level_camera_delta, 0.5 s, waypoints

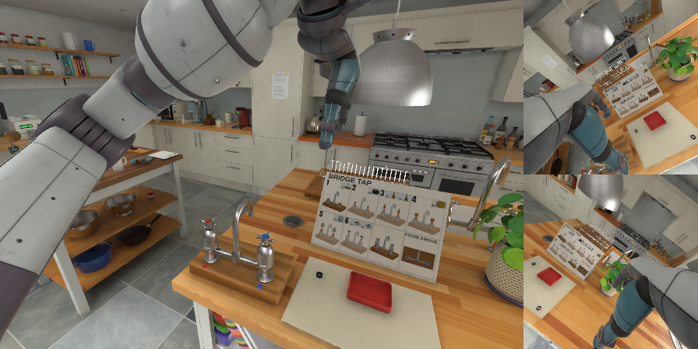R 546 115 210, 0 100 0, 34 0 94, 72, tips 22 -8 153, 21 115 155, 8 54 93. L 131 84 420, -1 100 0, -44 0 -90, 72, tips 22 8 153, 22 -115 155, 9 -54 93. Base. Head 23 22. Camera 617, 0 38 93, 100 0 0

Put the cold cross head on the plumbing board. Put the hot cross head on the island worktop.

R393535570500483499471t500521500i500479500m500500500 L436544546500517498471t499479500i499521500m500500500 B500500500 E499500
